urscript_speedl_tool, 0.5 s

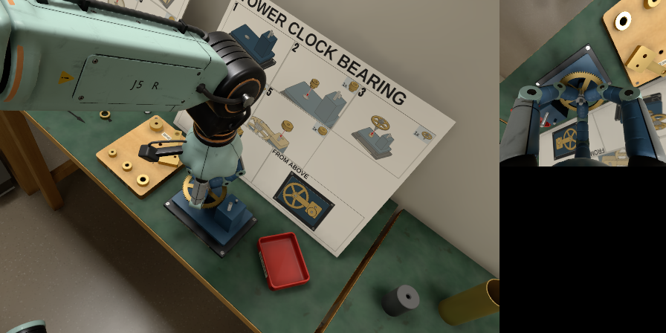R 27 545 328, 0 100 0, 24 0 97, 10, tips 0 -16 132, 10 5 132, -11 6 132. Base. Camera 612, 16 81 56, 98 -19 0

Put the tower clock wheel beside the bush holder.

speedl(in_tool([0.022, 0.017, -0.043, 0.00, 0.00, 0.00]), a=5)
rq_move(255)
set_thumb([0.000, 0.000, 0.000])
set_index([0.000, 0.000, 0.000])
set_middle([0.000, 0.000, 0.000])
set_base([0.000, 0.000, 0.000])
